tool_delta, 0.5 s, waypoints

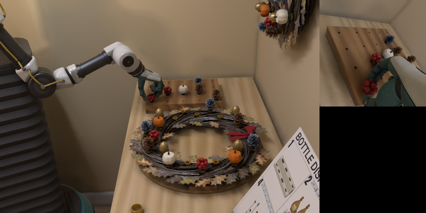R -77 691 1380, 0 100 1, 84 0 54, 38, tips 15 20 124, 23 73 125, 6 73 125, -10 40 66, -21 39 59. Base. Camera 721, -3 47 88, 100 6 0

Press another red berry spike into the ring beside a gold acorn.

R500500500500500500492t500502500i500495500m500499500r500500501l500500501 B500500500
